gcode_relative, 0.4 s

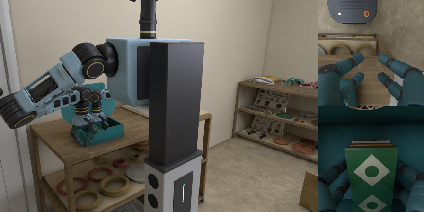R 483 -2 17, 0 0 -100, 2 100 0, 73, tips 18 -45 131, 19 44 131, -19 44 131, -19 -44 131. L 303 166 90, 1 0 -100, 0 100 0, 23, tips 19 20 131, 19 -20 131, -19 -20 131, -19 20 131. Base. Camera -670 616 565, 70 -66 -28, -68 -73 2

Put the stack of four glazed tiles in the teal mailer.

T1 G91 G1 X-0.2 Y0.1 Z3.2 A0.0 B0.0 C0.0 S75.4
T1 M100 (thumb) -0.2 3.4 0.1
T1 M100 (index) 0.0 -1.3 0.1
T1 M100 (middle) 0.0 -0.9 0.0
T1 M100 (ring) 0.0 1.2 0.2
T2 G91 G1 X0.0 Y0.0 Z0.0 A0.0 B0.0 C0.0 S23.6
